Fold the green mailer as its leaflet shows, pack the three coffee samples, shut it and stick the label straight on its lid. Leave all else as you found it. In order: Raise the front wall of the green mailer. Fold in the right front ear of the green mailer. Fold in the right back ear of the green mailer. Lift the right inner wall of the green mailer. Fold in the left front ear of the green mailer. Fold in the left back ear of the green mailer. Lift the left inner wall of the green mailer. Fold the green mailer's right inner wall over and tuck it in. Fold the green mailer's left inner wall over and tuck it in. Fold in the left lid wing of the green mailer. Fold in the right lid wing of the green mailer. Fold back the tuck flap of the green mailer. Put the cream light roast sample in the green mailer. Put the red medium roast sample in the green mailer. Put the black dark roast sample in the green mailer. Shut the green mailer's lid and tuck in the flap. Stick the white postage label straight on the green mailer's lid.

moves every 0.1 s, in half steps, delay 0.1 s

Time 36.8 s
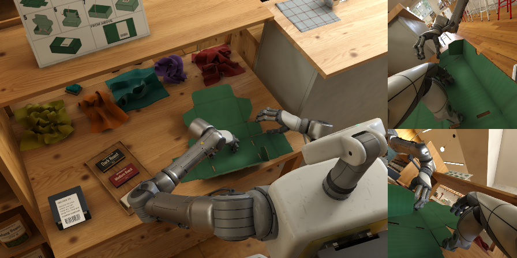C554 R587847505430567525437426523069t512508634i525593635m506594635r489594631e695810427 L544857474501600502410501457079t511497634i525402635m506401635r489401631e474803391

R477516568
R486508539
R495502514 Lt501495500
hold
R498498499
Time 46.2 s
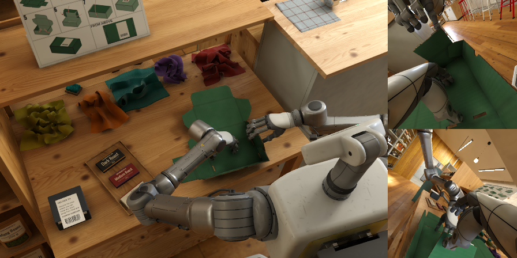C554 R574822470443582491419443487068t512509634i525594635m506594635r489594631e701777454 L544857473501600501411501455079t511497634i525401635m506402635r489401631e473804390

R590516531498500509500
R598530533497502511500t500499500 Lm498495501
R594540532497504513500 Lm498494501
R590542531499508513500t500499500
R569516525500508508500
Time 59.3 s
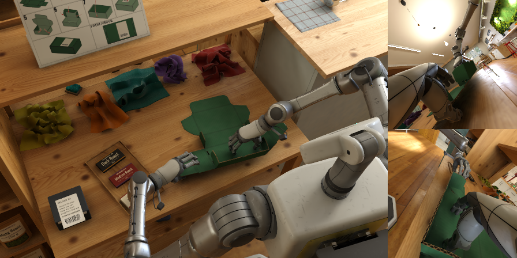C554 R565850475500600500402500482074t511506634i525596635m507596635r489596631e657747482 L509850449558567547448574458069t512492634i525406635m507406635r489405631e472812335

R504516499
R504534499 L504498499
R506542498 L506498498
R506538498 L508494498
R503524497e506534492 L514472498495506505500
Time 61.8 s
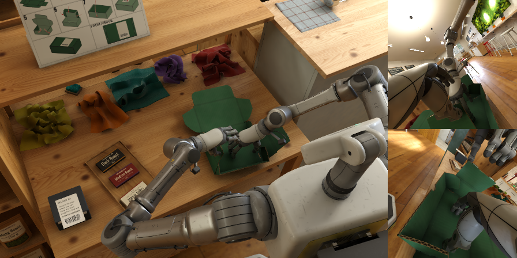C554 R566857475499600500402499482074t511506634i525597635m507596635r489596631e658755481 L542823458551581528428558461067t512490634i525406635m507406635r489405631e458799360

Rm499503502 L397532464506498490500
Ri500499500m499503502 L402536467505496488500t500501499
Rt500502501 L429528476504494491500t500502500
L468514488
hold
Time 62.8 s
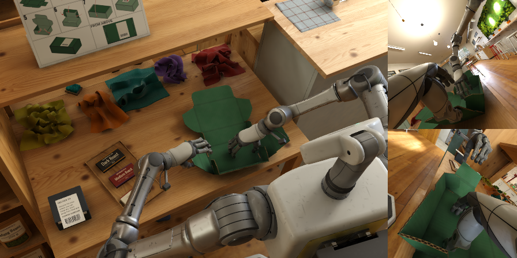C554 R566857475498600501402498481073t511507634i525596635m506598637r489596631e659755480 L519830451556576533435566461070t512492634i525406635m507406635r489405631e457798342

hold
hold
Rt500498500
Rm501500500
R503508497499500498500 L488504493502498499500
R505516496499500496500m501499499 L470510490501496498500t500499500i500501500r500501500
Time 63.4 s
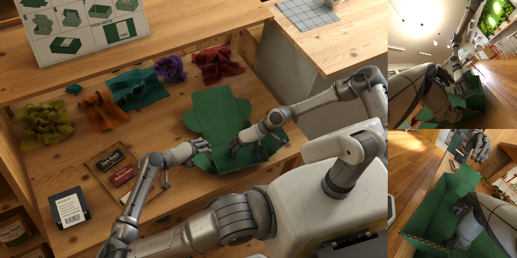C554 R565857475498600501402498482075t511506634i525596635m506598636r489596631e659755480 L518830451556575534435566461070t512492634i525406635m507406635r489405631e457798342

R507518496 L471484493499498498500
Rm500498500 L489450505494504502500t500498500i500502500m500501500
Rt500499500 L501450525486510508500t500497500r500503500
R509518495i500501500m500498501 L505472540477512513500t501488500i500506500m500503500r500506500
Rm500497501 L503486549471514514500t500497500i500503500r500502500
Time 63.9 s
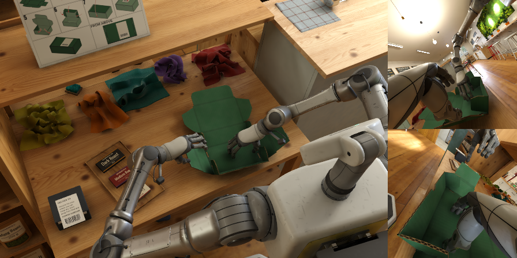C554 R565857475499600500402500482075t511506634i525596635m506598635r489596631e658755481 L514823453555580524431559459064t512488634i525409635m507408635r489409631e452791349

L504490551469514515500t501497500i500505500m500505500r500503500e479458605
Rm500496501 L504492551469514517500t500499500i500504500m500505500r500504500
L504492551469514517500t500497500i500505500m500505500
L506492550471514516500t501496500i500505500m500505500r500505500
Rm501495501 L506494550471514514500t501496500i500504500m500505500r499505500
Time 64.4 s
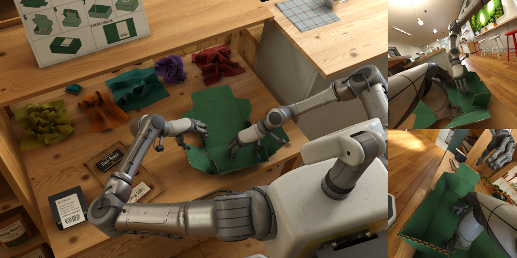C554 R565857475499600501402499482075t511505634i525596635m506598635r489596631e658755481 L514822464545589496420539455053t513483634i525415635m507414635r489414631e450783371

L508502552471514514500i500505500m500505500r499505500
L513512555469514517500t501497500i500504500m500505500r500505500
Rt500500499m501494502 L523532560469516517500t500497500i500505500m500504500r500505500
Ri500502501 L533554566471516516500t501497500i500504500m500504500r500505500
Rt500501500 L540568568471514516500t500497500i500504500m500504500r500505500
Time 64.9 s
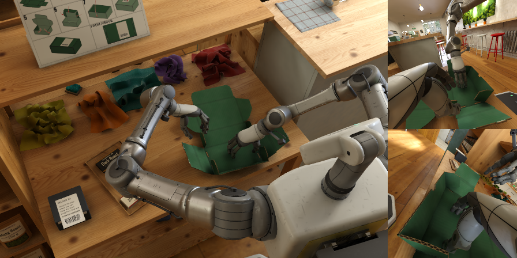C554 R565857475499600501402499482076t511505633i525596635m507598635r489596631e658755481 L517829479529588462409513460040t514478634i525423635m507422635r489422631e464778406

L541570565473514516500t501497500i500503500m500504500
Rm500493501 L531550543483510513500t500497500m500503500
L517524518494506508500t501497500
Ri500499499m500492501 L503508503t500499500m500499500
Rt500501501 Lt501489498i500507499m500503499
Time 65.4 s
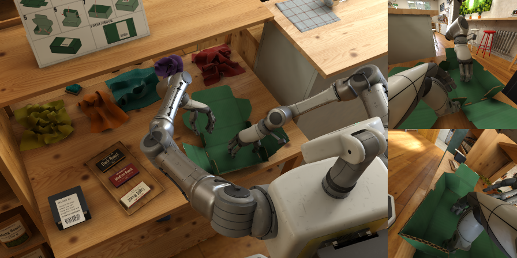C554 R565857475498600501402498482076t511505633i525597636m506598635r489596631e658755481 L523839489518584448406500467032t515474634i525426635m507426635r489426631e483777425

Lt500499500i500501500m500501500
Rm501492501 Lt500496500i500502500
Lt499503502i500496501m500499501
Lt500502501
Rt500502500m500491500 L503504495t500500501i501500500m500502500r500502500
L503516489t500499500i500501500m500502500
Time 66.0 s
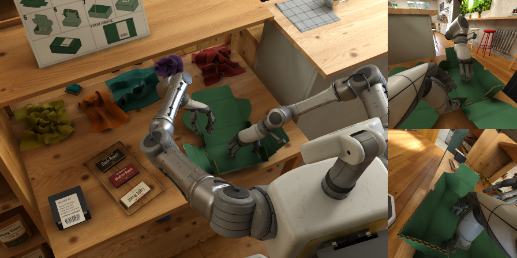C554 R565857475499600501402499482075t511505634i525596635m507598636r489596631e658755481 L523839489518584449406500467029t515472634i525427636m507426635r489426631e483777425

L506528484t501497500i500504500m500503500r500502500
L505532482t500496499i500502500m500501500r500503500
L507532479t501490498i500505499m500502500r500504500
L505532480t500498500i500503500m500502500r500502500e503512495
L505528482t500498499i500503499r500502500
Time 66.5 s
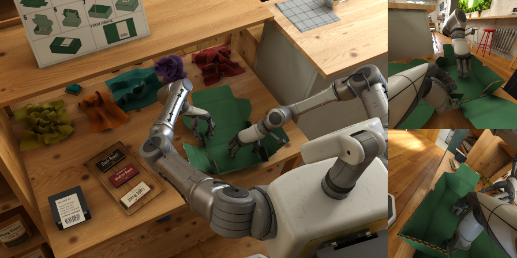C554 R565857475499600501402499482075t511505634i525596635m506596635r489596631e658755481 L524846485518584449406500467021t516467634i525430635m506429635r489430631e483782422

Lt500491498i499506499m500504499
Rm501492501 Lt500501500i500500501m500502500
Rt500503500 Lt500496499i500502499m500502499
Lt499506502i500498501m500500501
L502500499t499502501i500501500r500502500
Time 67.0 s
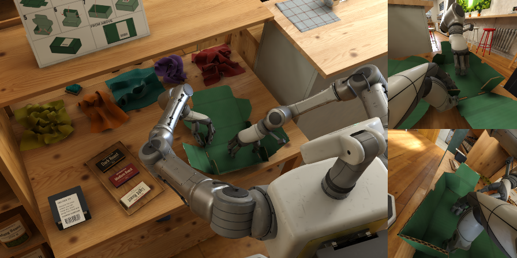C554 R565857475499600501402499482075t511505634i525596635m507596635r489596631e658755481 L524850483518584449406500466012t517462633i525435635m506433635r489432631e482783421

Lt500495498i499505499m500502499
Lt500501500i500501500m500501500r500501500
Lt500497500i500501500m500502500r500503500
Lt500494499i500502499m500502500r500503500
Lt500502501i501501500m500501500r500502500
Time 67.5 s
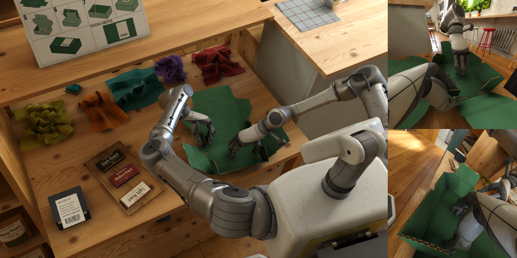C554 R565857475499600501402499482075t511505634i525596635m507596635r489596631e658755481 L524850483518584449406500466009t517461633i524437635m506435635r489435631e482783421

Rm500492501 Lt499502500i500499500r500501500
Lt500496499i500502500m500502500
Lt501484494i499508497m500505498
Lt500501501i500500501m500501500
Lt499501500i500499500m500501500r500503500
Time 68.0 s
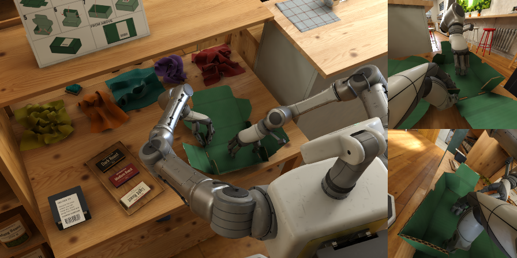C554 R565857475499600501402499482075t511505634i525596635m507596635r489596631e658755481 L524850483518584449406500466000t518456632i525440634m506438634r489436631e482783421

Rt501504501 Lt499496499i499504499m500501500r500505500
Lt499503502i500498501m500499501r500499500
Lt499505502m500500501r500501500
Lt499503501i500498501r500501500
Lt501490497i499506498m500504499r500501500
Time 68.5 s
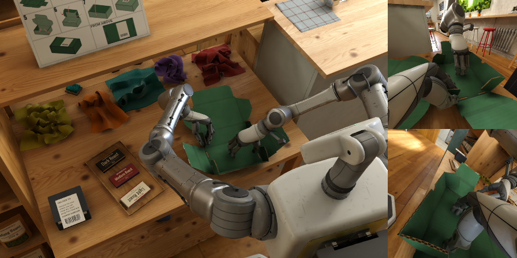C554 R565857475499600501402499482074t511506634i525596635m506596635r489596631e658755481 L524850483518584449406500466007t517461634i524437636m506438635r489438631e482783421

Lt500499500i500501500m500501500
Lt500497499i500502499m500501499r500502500
Lt500493497i500504498m500502498r500505500
Lt502482493i499510496m500506497
Lt502481492i499511496r500504498
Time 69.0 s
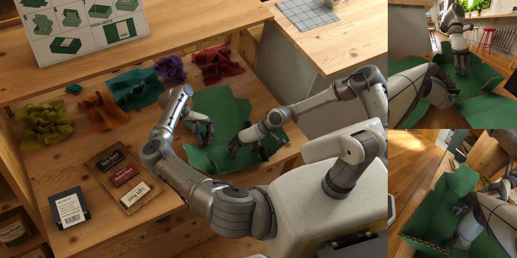C554 R565857475499600501402499482074t511506634i525596635m507596635r489596631e658755481 L524850483518584449406500467000t518456633i524441634m507440634r489441632e482783421

Lt501482493r500505498
Lt501483493
Lt501483493r500504498
Rt501504500 Lt501482493r500505498
Lt501482493
Lt501482493r500504498
Lt501483493
Lt501483493
L498498499t501483493
Rm500492500 Lt501483493
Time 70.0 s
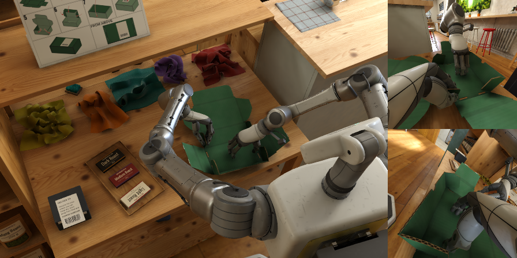C554 R565857475499600501402499482074t511506634i525596635m506596635r489596631e658755481 L525850483518584449406500467000t518456633i525442634m507441634r488441631e482783421

L500498500t501483493
Lt501483493m499505498
Rm500492500 Lt501483493
R507518496 Lt501483493
Rm500493501 L501498496505500503500t501483493
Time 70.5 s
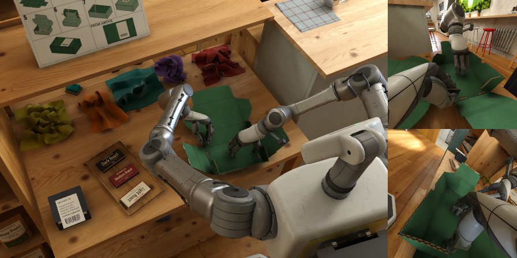C554 R565857475499600501402499482074t511506634i525596635m506595635r489596631e658755481 L524850483518584449406500467000t518456633i525442634m506441634r488441632e482783421

L503498489517500508500t501483493
L505498480528500511500t501483493
L506498476532500512500t501483493
Rt501503500m500494501 L508500475534500511500t501483493
L508504475534500511500t501483493
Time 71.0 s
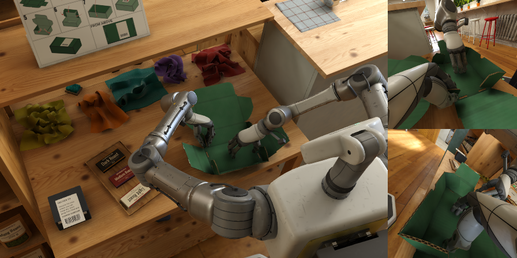C554 R565857475499600501402499482074t511506634i525596635m507595635r489596631e658755481 L525850480511594467406499467000t518456633i525442634m506441634r488440632e470785408

L508506475532500512500t501483493
L508508475532500512500t501483493
Rm500495501 L510510475532500510500t501483493e474512449
L510512475532500510500t501483493
L508514475532500512500t501483493
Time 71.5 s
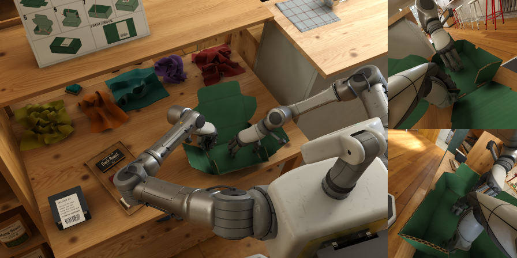C554 R565857475499600501402499482074t511506634i525596635m507595635r489596631e658755481 L526851477502600494406500467000t518456633i525442634m506441634r488441631e463787397

L508518477532500512500t501483493
Rm499496502 L508520477532500512500t501483493
L507522479532498510500t501483493
L510524483525496508500t501483493r501503499
Rt500504501 L516526491509490504500t501483493
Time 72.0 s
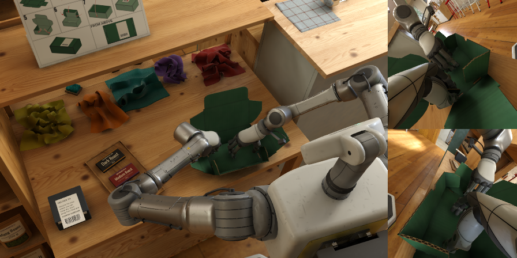C554 R565857475499600501402499481074t511506633i525596635m507595635r489596631e658755481 L528853474491597524406500467000t518456633i525442634m506441634r488441631e461794383

Rm499497501 L521528500498486499500t501483493i497510496
L525528508489482497500t501483493m500503499
L523526508486482495500t501483493i498512495r499501500
Rm500498501 Lt502481492i499509496m500502499
L511522501t502479492
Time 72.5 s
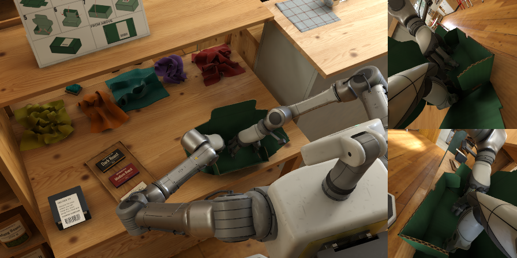C554 R565857475499600501402499481074t511505634i525596635m506594635r489596631e658756480 L532857474489597523411500454000t517459634i523445633m506444633r489444630e467802381

Rm500499501 Lt502479492
Lt502478492i500506498
Rm500500502 Lt502478492
R508502498 Lt502478491
R508460498m500501502 Lt502478491
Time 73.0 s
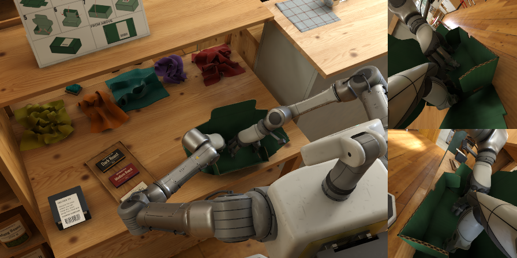C554 R565857475499600501402499481073t511506634i525596635m506595635r489596631e658755481 L532857474488597523411500454000t517459634i524445633m506445632r488445630e467802381

R506416498t500501500 Lt502478491r501500500
R502392501t500498499m500501499 Lt502478492
R510402499497504503500t500497499 Lt502478492
R523428502494512508500 Lt502478492r499500500
R539456506491520513500m500501499 Lt502478492
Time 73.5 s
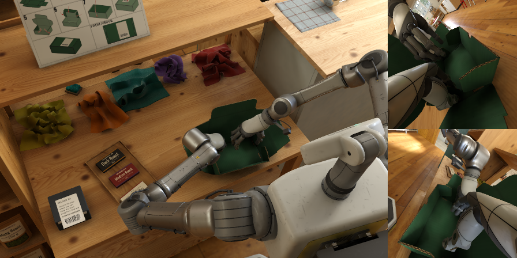C554 R567838475499600500401499483072t512508634i525596635m506596636r489596631e661737482 L532857475489597523411500454000t517459634i524445633m506445632r489445630e468803381

R548478509488526516500 Lt502478492
R555492510484530519500 Lt502478492
R557496509485532521500 Lt502478492
R558498509487532520500m500499500 Lt502478492
R558498509487530520500 Lt502478492
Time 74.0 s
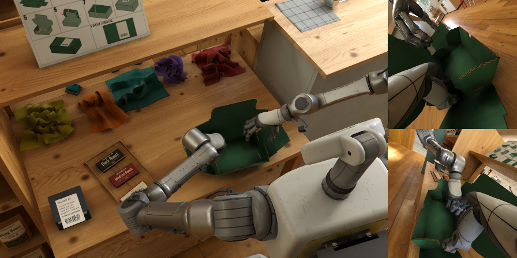C554 R579831477481598491402482510074t511506634i525596635m506597635r489596631e690745472 L532857475489597523411500454000t517459634i524445633m506445632r489446630e467803381

R556498507487530522500 L503522495t502478491
R556498507487532522500 Lt502478491
R558498507487532520500i500499500 Lt502478491
R556498507487532520500 Lt502478491
R556498507489532520500 Lt502478492
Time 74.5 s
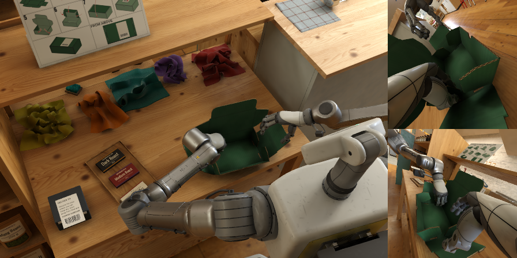C554 R593830478461591488414468539073t511506634i525596635m506596635r489596631e713762451 L532857475489597522411500454000t517459634i524445633m506445632r489446630e467802381

R556498507489532520500 Lt502478492
R555498505487532520500 Lt502478492
R555498505487532522500 Lt502478491
R554498506487532522500r500499500 Lt502478491
R554500506487532520500 Lt502478491
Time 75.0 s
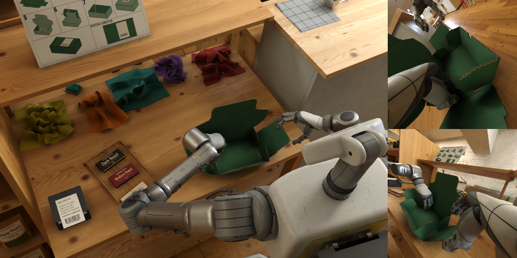C554 R607828480442581492435460565073t511506634i525595635m506596635r489596631e725777425 L532857475489597522411500454000t517459634i524445633m506445632r489446630e467802381

R551504505489532520500 Lt502478491
R546510502489532520500 Lt502478491
R538522496487532520500 Lt502478492
R528540490487532520500 Lt502479492
R519554485487532520500t500501500m500499500 Lt502478492
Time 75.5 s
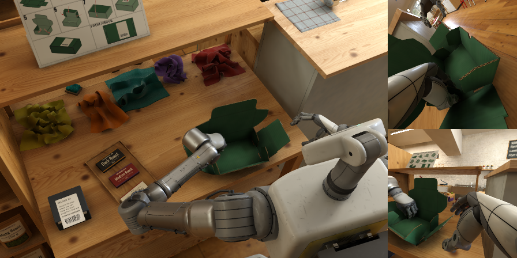C554 R618830481427569501464460584073t511506634i525595635m506596635r489595631e725793399 L532857475489597522411500454000t517459634i524445633m506445632r489446630e467802381

R511564480487534520500 Lt502478491
R507566479489532520500 Lt502478491
R502566479489530520500 Lt502478491
R492556477490522515500t500501500i500499500m500499500r500499500 Lt502478492
R471536479492506508500 Lt502479492
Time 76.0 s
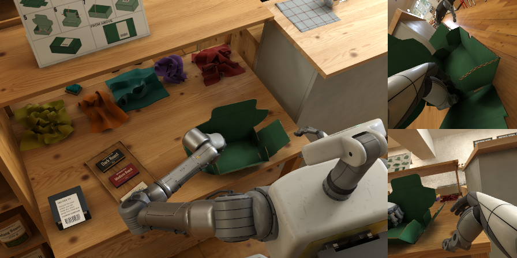C554 R620845477419557515493465593072t511507634i525595635m506595635r489595631e710811377 L532857475489597522411500454000t517459634i524444633m506445632r489446630e467802381

R453516482495492504500t500501500i500498500m500499500 Lt502479492
R446506484496484501500t500501500m500499500r500499500 Lt502479491
R453500486498484501500 Lt502478492
R471498492500490500500 Lt502478492
R489498497500496500500 Lt502478492
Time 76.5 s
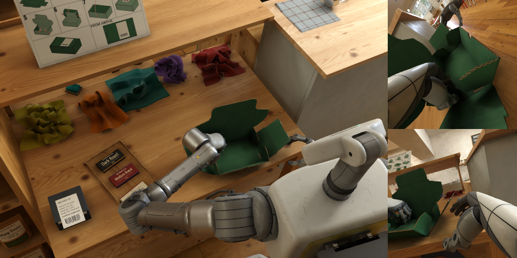C554 R609849472416553508489469594069t512508634i525593635m506594635r489594631e706815378 L532857475489597522411500454000t517459634i524445633m506445632r489446630e467802382

Lt502478492
R500500500 Lt502478491
Lt502478491
Lt502478491
Lt502479491
Lt502479492
R500500500 Lt502479492
R498500501 Lt502478492
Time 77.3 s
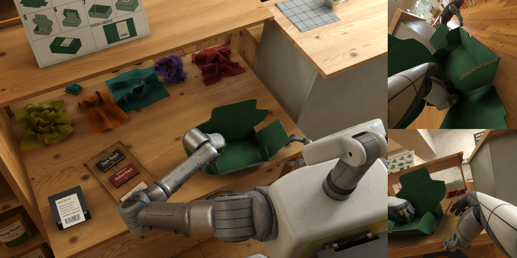C554 R608849472416553507488469594069t512508634i525593635m506593635r489594631e706815379 L532857475489597522411500454000t517459634i524445633m506445632r488446630e468802382

Lt502478492
Lt502478492
Lt502478492
Rm500501500r500501500 Lt502478491
R488496493501510502500t500498500i500502500m500502500r500502500 Lt502478491
R473492487501524504500t500500501i500501500m500501500r500501500 Lt502478491
R464488481504532505500t499497500i500504500m500503500r500503500 Lt502478492
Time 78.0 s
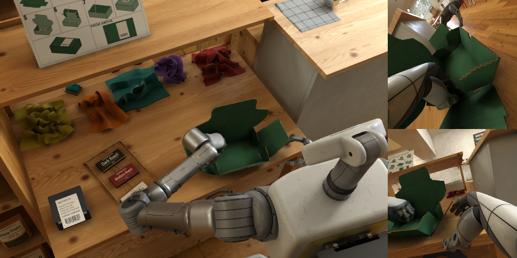C554 R607849472416553509491469595070t512508634i525594635m506594635r489595631e704816377 L533857475489597522411500454000t517459634i524445633m506445632r489446630e467802381

R462488482505532505500t500500501i500501500m500501500r499500500 Lt502478492
R462486483507524504500t499497500i500503500m500504500r500503500 Lt502478492
R463484485511516503500t500499500i500501500m500501500r500501500 Lt502479491
R461484486511508503500t499496499i500505500m500504500r500505500 Lt502479491
R459486488511502503500t500498500i500503500m500501500r500502500 Lt502479491
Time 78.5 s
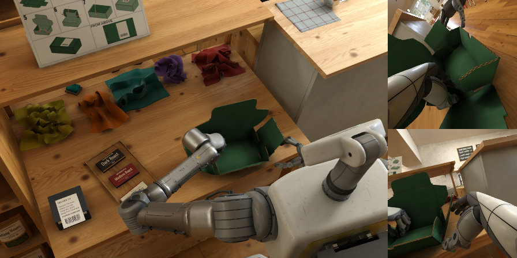C554 R597845468418549531514464592076t511505634i525597635m506598635r489598631e677826355 L532857475489597522411501454000t517459634i524444633m506445632r488445630e468802382

R460488497508498500500t499495500i500507500m500504500r500505500 Lt502479492
R461490511507494494500t500499500i500502500m500501500r500501500 Lt502479492
R468492527506496486500 Lt502479492
R475494538507502481500t500501500i501500500m500499500e502514553 Lt502479492
R479494529508502477500t500499500i500497500m500498500r500498500e512510551 Lt502479492
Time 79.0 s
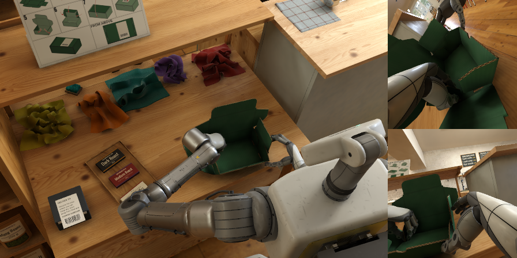C554 R586842470421551535511455589084t510501634i524602635m506600635r489601631e668830359 L532857475489597522411501454000t517459634i524444633m506445632r488446630e468802382

R482496511510498470500t500513501i500493501m500497500r500495500e527504544 Lt502479492
R487496499512496468500t501516501i500492501m500496500r500495500e537498544 Lt502478492
R489496497512494470500t500509501i500497501m500499500r500496500 Lt502479492
R488498495511494472500t500505500i500497500m500499500r500497500 Lt502478492
R488498495509494473500t500504500i501496500m500499500r500497500 Lt502478492
